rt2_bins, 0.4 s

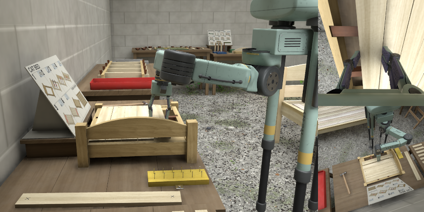R 573 -198 107, 10 3 -99, 99 -1 10, 56. Base. Camera 670 1048 489, -8 -96 -26, -100 8 -1

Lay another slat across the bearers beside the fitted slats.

0 128 122 128 128 128 128 160 128 128 128
